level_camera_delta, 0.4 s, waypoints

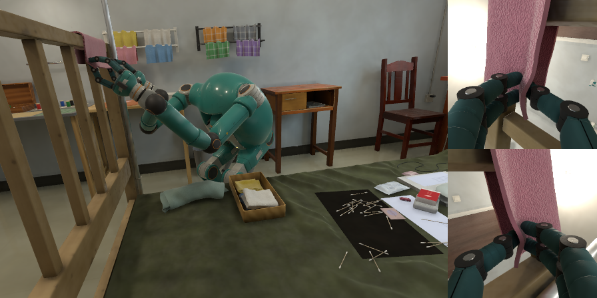R -458 -25 1072, -71 -64 -29, 59 -77 25, 0, tips 0 -9 147, 12 6 148, -12 6 148. L -428 -28 880, -77 -64 -4, -64 77 -2, 0, tips 0 7 147, 12 -8 148, -12 -7 147. Base. Camera 597, -2 32 95, 100 6 0

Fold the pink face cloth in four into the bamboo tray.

R500500500500500500501t500513494i500491496m500490495 L500500500t500488494i500510495m500509496 B500500503
